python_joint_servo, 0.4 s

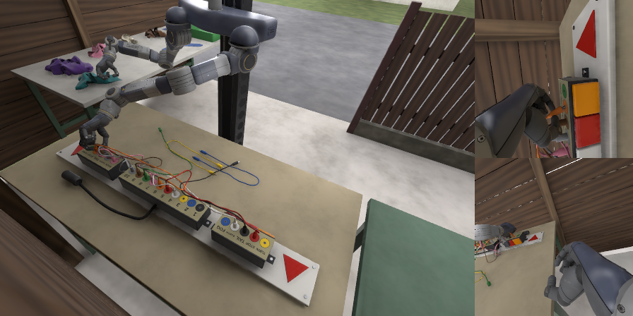R joints 98 51 -58 78 104 -89 -5, 398 -431 921, 8 82 -57, 100 -9 0, 11, tips 18 28 106, 18 65 108, 7 43 75, -10 41 66, -22 39 59. L joints -14 83 -112 40 33 -66 41, 710 1 874, 39 69 -61, -90 42 -10, 3, tips 18 -33 107, 18 -58 109, 6 -44 74, -10 -40 66, -22 -39 59. Torso joints 513. Base. Camera 866 806 1482, -58 -43 -70, -64 77 6
right.servo_j([1.705, 0.883, -1.013, 1.364, 1.817, -1.546, -0.081])
right.gripper.move(0.011)
right.move_thumb(0.018, 0.028, 0.106)
right.move_index(0.018, 0.065, 0.108)
right.move_middle(0.007, 0.043, 0.075)
right.move_ring(-0.010, 0.041, 0.066)
right.move_little(-0.022, 0.039, 0.059)
left.servo_j([-0.248, 1.453, -1.951, 0.695, 0.571, -1.160, 0.715])
left.gripper.move(0.003)
left.move_thumb(0.018, -0.033, 0.107)
left.move_index(0.018, -0.058, 0.109)
left.move_middle(0.006, -0.044, 0.074)
left.move_ring(-0.010, -0.040, 0.066)
left.move_little(-0.022, -0.039, 0.059)
torso.move(0.513)
base.move(0.000, 0.000, 0.000)

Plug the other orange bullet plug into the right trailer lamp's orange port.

right.move_index(0.017, 0.065, 0.107)
left.servo_j([-0.235, 1.463, -1.960, 0.724, 0.560, -1.164, 0.701])
left.gripper.move(0.000)
left.move_thumb(0.019, -0.044, 0.101)
left.move_index(0.021, -0.047, 0.102)
left.move_middle(0.006, -0.044, 0.070)
left.move_ring(-0.010, -0.040, 0.062)
left.move_little(-0.021, -0.039, 0.056)
